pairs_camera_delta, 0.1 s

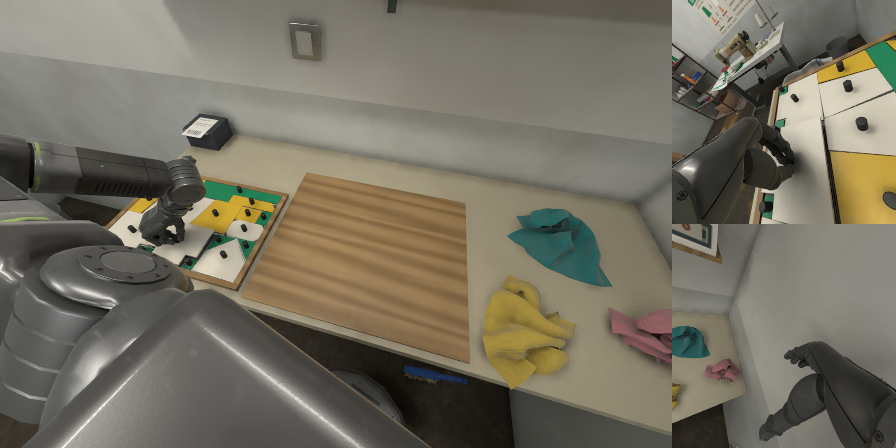R 583 9 -36, 0 61 79, 89 -36 27, 96, tips 15 -12 123, 21 106 124, 4 106 125, -13 107 122, -28 104 102. L -419 35 679, -2 61 79, 99 -11 12, 5, tips 14 -36 124, 23 -56 125, 5 -56 126, -10 -43 56, -22 -42 51. Base. Head 33 52. Camera 601, 0 -61 -79

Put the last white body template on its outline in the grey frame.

R: position x=+0 y=+0 z=+0 rotation rx=+0.0 ry=+0.0 rz=+0.0 | L: position x=+0 y=+0 z=+1 rotation rx=-1.2 ry=+1.6 rz=+2.0 grip=-5 thumb thumb_x=+0 thumb_y=-15 thumb_z=-5 index index_x=-1 index_y=+6 index_z=-2 middle middle_x=+0 middle_y=+8 middle_z=-4 ring ring_x=+0 ring_y=+0 ring_z=+0 little little_x=+1 little_y=+1 little_z=+0 | base forward=+0 left=+0 turn_left=+0.0
